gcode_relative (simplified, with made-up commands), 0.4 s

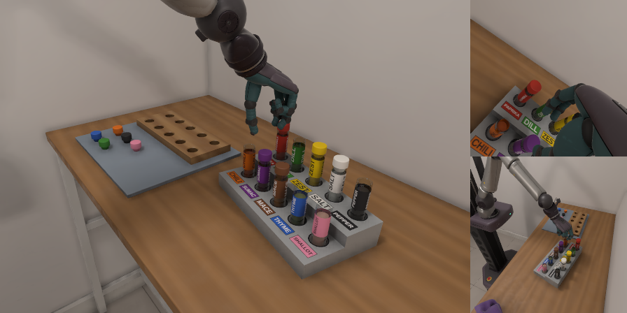R 626 -9 172, 0 0 -100, 99 -11 0, 44, tips 14 17 125, 24 76 125, 6 76 125, -10 40 66, -22 39 59. Base. Camera 184 -438 435, 57 67 -48, 77 -64 2

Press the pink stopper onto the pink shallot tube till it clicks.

G91 G1 X-31.8 Y87.6 Z-19.3 A0.0 B0.0 C0.0 S44.0
